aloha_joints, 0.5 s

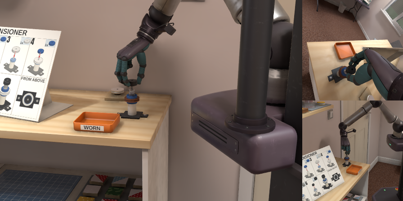R joints -12 47 -11 81 -129 -66 58, 567 152 917, 1 0 -100, -13 99 0, 26, tips 16 24 124, 24 64 126, 6 64 126, -10 42 56, -22 42 51. Torso joints 682. Base. Camera -649 593 1266, 88 -37 -30, -39 -92 0
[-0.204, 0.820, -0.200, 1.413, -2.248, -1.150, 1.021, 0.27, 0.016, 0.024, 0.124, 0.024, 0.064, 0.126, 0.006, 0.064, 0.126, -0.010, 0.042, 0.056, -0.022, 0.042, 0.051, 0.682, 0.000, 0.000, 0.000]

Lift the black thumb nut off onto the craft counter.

[-0.210, 0.731, -0.091, 1.658, -2.345, -1.064, 0.552, 0.11, 0.015, 0.030, 0.123, 0.023, 0.061, 0.125, 0.006, 0.061, 0.124, -0.010, 0.042, 0.058, -0.021, 0.041, 0.052, 0.681, 0.000, 0.000, 0.000]
